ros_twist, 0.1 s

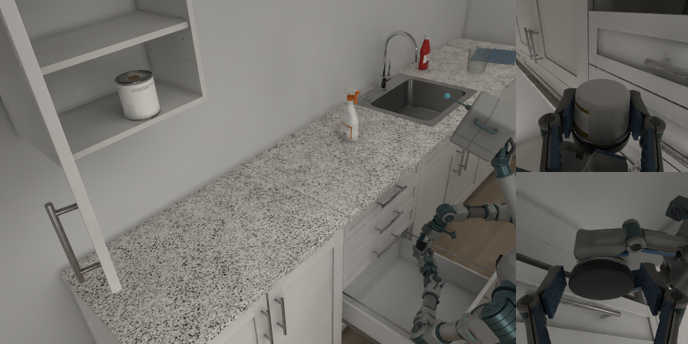R 596 -217 353, 28 25 -93, -66 75 1, 76. L 598 -225 340, 66 -75 0, 75 66 0, 50. Base. Camera -43 1303 1842, 63 -55 -55, -70 -71 -9

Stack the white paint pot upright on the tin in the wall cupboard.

right_twist: {linear: {x: 0.008, y: -0.006, z: 0.061}, angular: {x: 0.00, y: 0.00, z: 0.00}}
right_gripper: {position: 0.076}
left_twist: {linear: {x: -0.001, y: 0.003, z: 0.002}, angular: {x: 0.00, y: 0.00, z: 0.00}}
left_gripper: {position: 0.045}
cmd_vel: {linear: {x: 0.000, y: 0.000}, angular: {z: 0.00}}
